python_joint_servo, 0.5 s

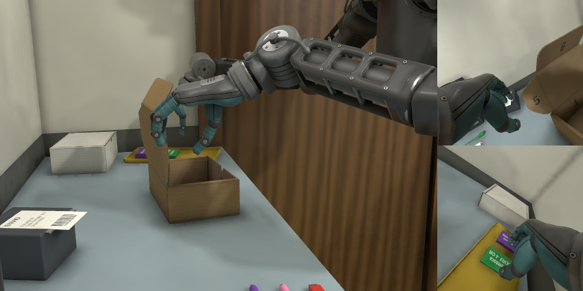R joints 25 45 -23 92 38 -64 19, 608 -368 78, -1 0 -100, 100 1 -1, 55, tips 15 12 125, 21 82 125, 4 82 126, -13 83 121. L joints -5 59 -13 138 12 -61 64, 483 261 183, 38 -12 -92, -92 -12 -36, 47, tips 15 -16 124, 21 -78 125, 4 -78 125, -12 -79 122. Torso joints 418. Base. Camera 366 1053 349, 6 -97 -21, -100 -6 -2
right.servo_j([0.429, 0.786, -0.400, 1.614, 0.667, -1.124, 0.337])
right.gripper.move(0.055)
right.move_thumb(0.015, 0.012, 0.125)
right.move_index(0.021, 0.082, 0.125)
right.move_middle(0.004, 0.082, 0.126)
right.move_ring(-0.013, 0.083, 0.121)
left.servo_j([-0.089, 1.032, -0.219, 2.412, 0.209, -1.057, 1.113])
left.gripper.move(0.047)
left.move_thumb(0.015, -0.016, 0.124)
left.move_index(0.021, -0.078, 0.125)
left.move_middle(0.004, -0.078, 0.125)
left.move_ring(-0.012, -0.079, 0.122)
torso.move(0.418)
base.move(0.000, 0.000, 0.000)

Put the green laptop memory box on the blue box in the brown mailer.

right.servo_j([0.411, 0.756, -0.416, 1.578, 0.621, -1.082, 0.357])
left.servo_j([-0.089, 1.032, -0.218, 2.413, 0.210, -1.057, 1.113])
